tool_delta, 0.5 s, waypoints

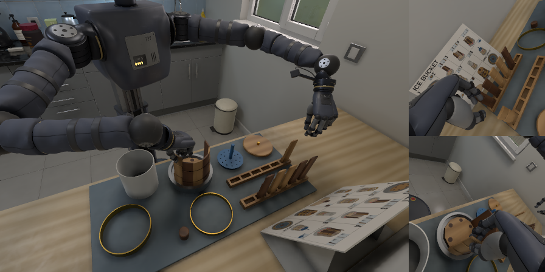R -65 474 416, 1 100 0, 58 -1 81, 3, tips 15 38 125, 24 55 126, 7 55 126, -10 42 56, -22 42 51. L 396 429 527, 0 100 0, 8 0 100, 18, tips 15 -30 125, 24 -64 126, 6 -63 125, -10 -40 66, -21 -39 59. Base. Camera 1530, 3 67 74, 100 -5 0

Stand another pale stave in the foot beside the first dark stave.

R500500522500500500497t502510497i499495498m499494497r500500500l501499501 L501500500500500501501t499501500i500500500m500500500r500500500l501500499 B500500500
